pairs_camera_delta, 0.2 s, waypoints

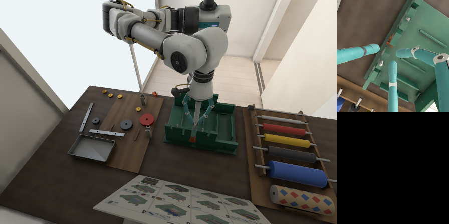R 103 40 587, 3 68 73, 22 -72 66, 27, tips 0 -33 199, 11 7 200, -11 7 199. Base. Camera 644, -4 -63 -77

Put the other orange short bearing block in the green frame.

position x=+0 y=-2 z=-3 grip=+1 thumb thumb_x=+0 thumb_y=+0 thumb_z=+0 index index_x=+0 index_y=+0 index_z=+0 middle middle_x=+0 middle_y=+0 middle_z=+0
